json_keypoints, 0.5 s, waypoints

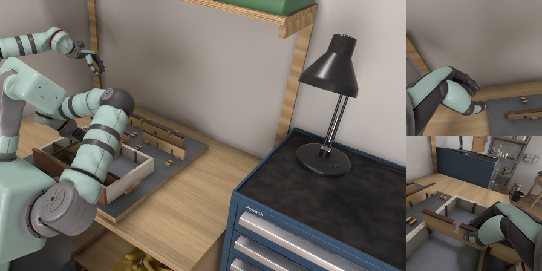R 450 27 109, 53 -2 -85, -2 -100 1, 3, tips 13 31 105, 18 46 106, 4 47 105. L 703 302 234, 21 -51 -84, -93 -38 0, 22, tips 13 -22 105, 18 -57 105, 3 -57 105. Base. Camera -238 -817 839, 72 46 -52, 58 -81 8
{"right": {"points": [385.9, 28.9, 210.4, 450.2, 38.7, 108.9, 449.8, 15.5, 109.0], "thumb": [13.2, 30.7, 104.8], "index": [18.3, 45.9, 106.0], "middle": [4.1, 47.1, 104.9]}, "left": {"points": [677.8, 363.2, 334.8, 683.5, 294.6, 234.3, 722.4, 310.4, 234.5], "thumb": [12.6, -22.1, 104.8], "index": [18.1, -56.8, 105.5], "middle": [3.4, -56.5, 105.5]}, "base": [0.0, 0.0, 0.000]}

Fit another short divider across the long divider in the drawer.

{"right": {"points": [385.2, 29.3, 205.6, 449.4, 37.5, 104.0, 449.1, 17.5, 104.2], "thumb": [15.9, 47.2, 98.7], "index": [16.6, 34.0, 100.9], "middle": [4.1, 42.3, 102.5]}, "left": {"points": [677.9, 363.3, 334.7, 683.5, 294.6, 234.2, 722.6, 310.5, 234.4], "thumb": [12.7, -21.9, 104.8], "middle": [3.4, -56.6, 105.4]}}
